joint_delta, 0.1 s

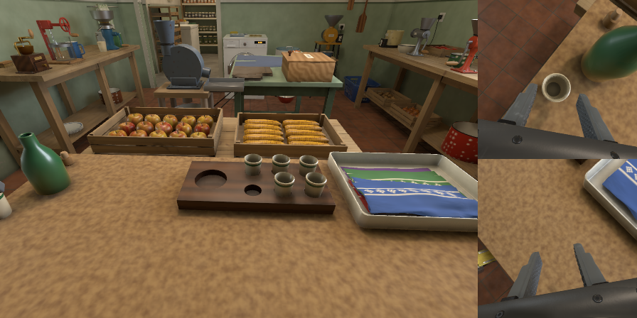R joints 92 78 -73 117 113 -86 -31, 376 -265 934, 12 40 -91, 95 -30 0, 46. L joints 77 112 -78 106 78 -63 36, 328 616 865, 40 30 -87, 61 -80 1, 56. Torso joints 273. Base. Head 15 33. Camera 126 23 1166, 81 22 -54, 26 -97 0

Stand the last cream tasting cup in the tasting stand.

L487478481478483522512500 B500500500
